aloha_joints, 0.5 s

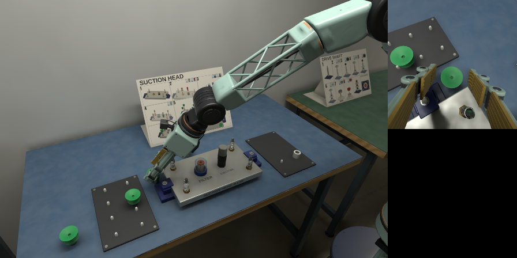R joints 29 48 81 -15 18 -158, 969 -559 68, 44 -34 -83, -62 -78 -1, 74. Torso joints 24. Base. Camera 1161 93 707, -39 -72 -57, -88 47 1
[0.511, 0.831, 1.414, -0.266, 0.320, -2.754, 0.42, 0.024, 0.000, 0.000, 0.000]

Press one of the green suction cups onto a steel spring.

[0.511, 0.834, 1.417, -0.271, 0.312, -2.750, 0.19, 0.024, 0.000, 0.000, 0.000]
